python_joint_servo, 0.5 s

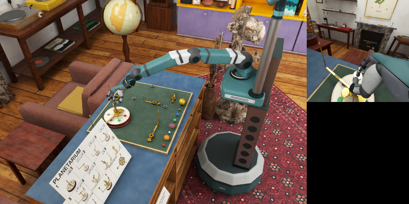R joints -34 69 39 24 46, 740 497 156, 1 53 -85, 100 -2 0, 11, tips 18 29 107, 18 64 108, 7 45 63. Torso joints 667. Base. Camera -15 1523 1241, 32 -68 -66, -92 -39 -4
arm.servo_j([-0.590, 1.206, 0.686, 0.423, 0.806])
arm.gripper.move(0.011)
arm.move_thumb(0.018, 0.029, 0.107)
arm.move_index(0.018, 0.064, 0.108)
arm.move_middle(0.007, 0.045, 0.063)
torso.move(0.667)
base.move(0.000, 0.000, 0.000)

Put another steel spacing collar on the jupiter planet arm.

arm.servo_j([-0.589, 1.311, 0.666, 0.338, 0.805])
arm.gripper.move(0.000)
arm.move_thumb(0.017, 0.031, 0.105)
arm.move_index(0.019, 0.058, 0.105)
